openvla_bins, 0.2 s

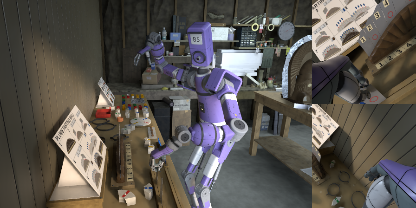R -97 -300 1711, -1 96 28, -90 11 -41, 96, tips 15 -12 123, 21 106 124, 4 106 125, -13 107 122. L 4 320 1131, -9 96 27, 99 5 16, 0, tips 15 -39 124, 24 -51 126, 6 -52 125, -10 -40 66. Base. Camera 737, 1 -96 -28

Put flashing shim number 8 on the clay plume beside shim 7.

128 128 128 128 128 128 255 128 128 128 128 128 128 128 128 128 128 128 128 128 128 128 128 128 128 0 130 115 122 127 134 125 127 134 125 128 128 126 128 128 128
